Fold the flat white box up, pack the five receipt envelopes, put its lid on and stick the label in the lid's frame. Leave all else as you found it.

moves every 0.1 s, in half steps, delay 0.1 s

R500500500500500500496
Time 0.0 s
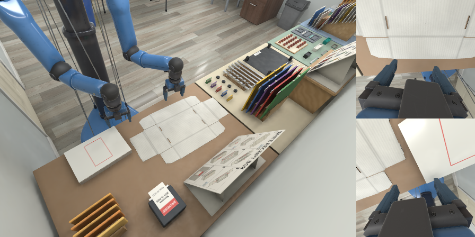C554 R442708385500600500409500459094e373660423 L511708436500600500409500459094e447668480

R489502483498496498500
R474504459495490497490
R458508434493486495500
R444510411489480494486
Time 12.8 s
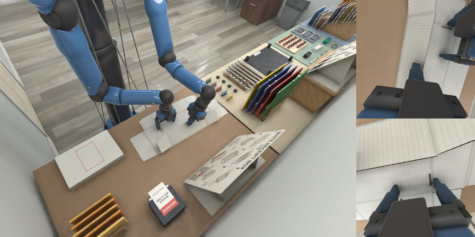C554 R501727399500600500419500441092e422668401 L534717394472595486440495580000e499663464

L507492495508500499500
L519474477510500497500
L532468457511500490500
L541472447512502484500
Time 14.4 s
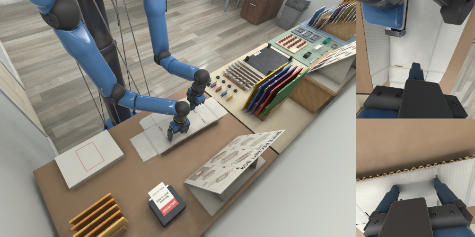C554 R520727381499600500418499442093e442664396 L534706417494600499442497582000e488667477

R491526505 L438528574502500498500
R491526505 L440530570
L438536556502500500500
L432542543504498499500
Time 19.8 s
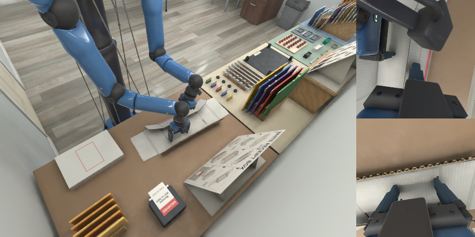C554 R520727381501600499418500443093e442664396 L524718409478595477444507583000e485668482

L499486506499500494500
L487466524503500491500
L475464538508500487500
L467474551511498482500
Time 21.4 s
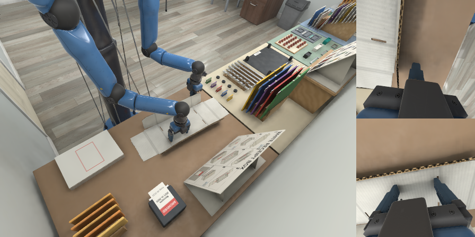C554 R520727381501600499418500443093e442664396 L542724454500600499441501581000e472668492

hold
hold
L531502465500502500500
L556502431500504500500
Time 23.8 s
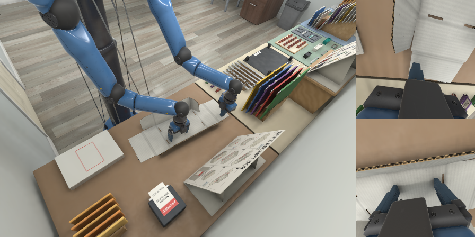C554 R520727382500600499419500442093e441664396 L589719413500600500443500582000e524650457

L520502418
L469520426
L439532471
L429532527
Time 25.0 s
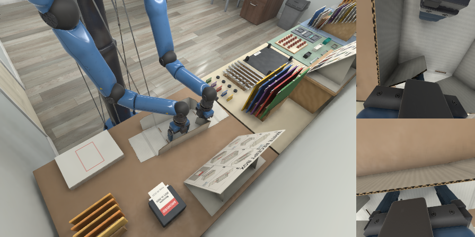C554 R520727382500600499419500442093e441664396 L551724401501600500443500582000e500662462

L497502466
L522502541500500502540
L540502591498500502540
L550502602498500500540
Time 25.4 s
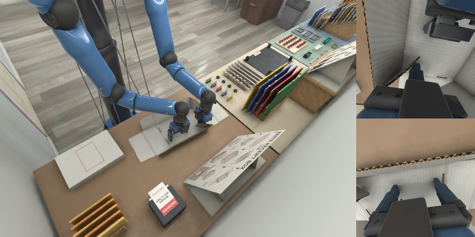C554 R520727382500600499419500442093e441664396 L554724406500600500443500582000e500662465

L546482594500500500540
L534448580502500500540
L520422552502500500540
L507410519502500500540
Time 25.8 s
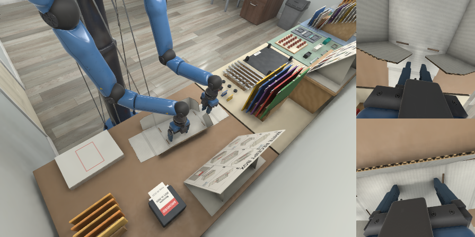C554 R520727382500600499419500442093e441664396 L561714423500600499443501582041e499665472

L495422497502500502540
L485448484502500502539
L474476478
L465496471
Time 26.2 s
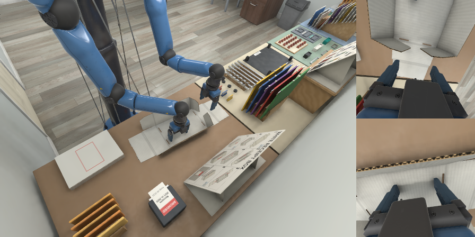C554 R520727382500600499419500442093e441664396 L557702421500600500443500582094e499664471

L472504478
L490504489
hold
hold
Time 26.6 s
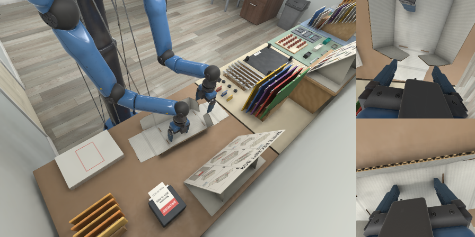C554 R520727382500600499419500442093e441664396 L553702418500600500443500582094e498665471

hold
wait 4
R486504488500504502467 L477502471500504500500
R474484474502508500460 L451504445500506500500
R449476471500506498460 L446514447
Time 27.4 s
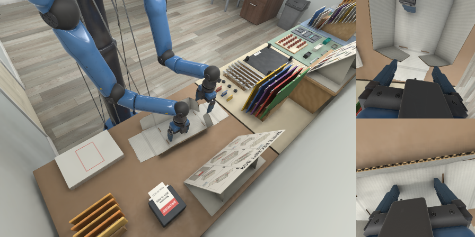C554 R518727380500600500418500443094e439665396 L550702414500600500444500583094e496665469

R420476478500502500460 L450530463
R400486483 L465556481
R395492485500500500460 L483576492
R391494490498500502460 L496584499
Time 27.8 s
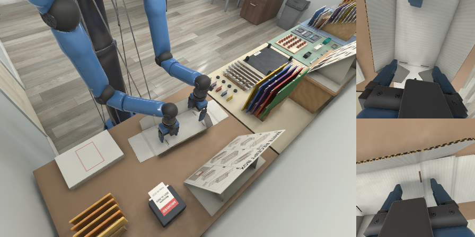C554 R503723375501600501417501445070e426668398 L541709407500600501445500584094e494665469

R392492494498500502460 L500578500
R391488504500500502460 L500556500
R394484520 L500534500
R403484543 L498522502
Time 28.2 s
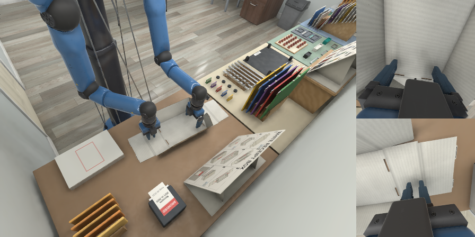C554 R477720375500600500417500445005e401667408 L541726407500600501445499583094e493665470

R412484564 L500518502
R431492581 L498522502
R457504589500500500500 L498526502
R505528576 L498528502
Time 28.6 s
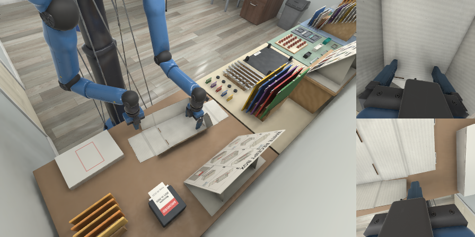C554 R459718390500600500417500445000e380661408 L541727406500600500445500583093e493665470

R547546558
R545536534
hold
hold
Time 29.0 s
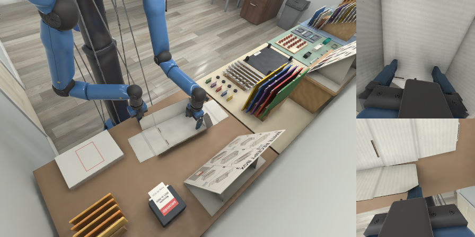C554 R464724401500600499417500445000e385663401 L541727406500600500445500583093e493665470

hold
hold
hold
R507502495
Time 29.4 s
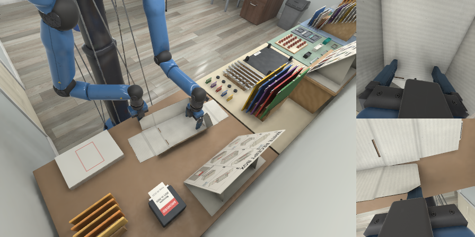C554 R465724401501600500417500445000e385663402 L541727406500600500445500583093e493665470

R509502495
hold
hold
hold
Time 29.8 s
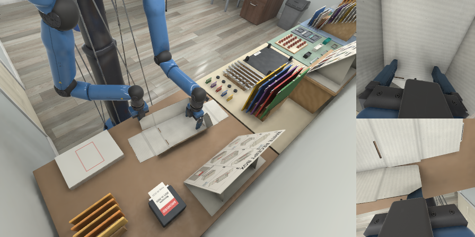C554 R465724401501600500417500445000e386663402 L541727406500600500445500583093e493665470

R529502461
R556504427
R573502420500502502500
R581502431
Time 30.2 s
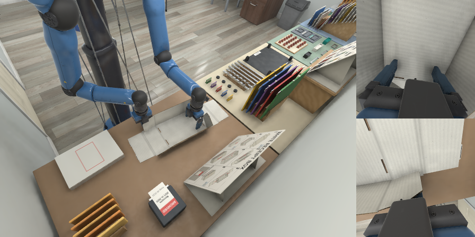C554 R474725389500600500416500445000e397666405 L541727406500600500445500583093e493665470

R595500460
R602500495
R592500537
R574500564
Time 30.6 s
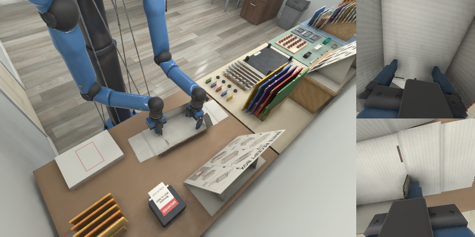C554 R494725388500600500416500446000e416668401 L541727406500600500445500583093e493665470

R553500569
R531502556
R500502500
R471502442
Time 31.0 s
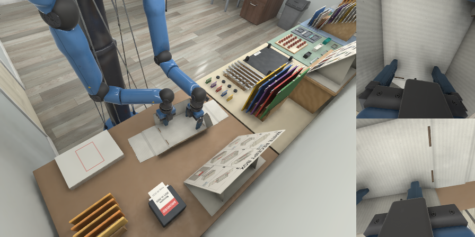C554 R501725397500600499416499446000e421668401 L541727406500600500445500583093e493665470

R454502408
R451502400
R448500398
R448496398
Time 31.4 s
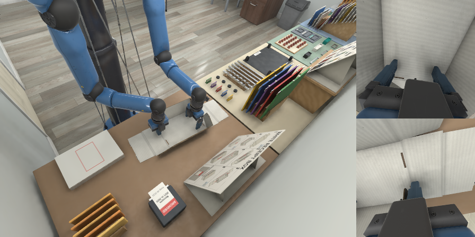C554 R491725380500600501416500446000e415668401 L541727406500600500445500583093e493665470

R464490394
R483486389
R505482386
R522480388
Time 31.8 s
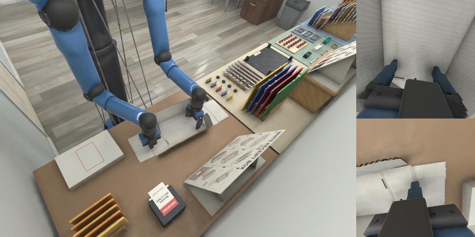C554 R485721354500600501416501446000e419668398 L541727406500600500445500583093e493665470

R540480391
R557486407
R576504454
R580524508
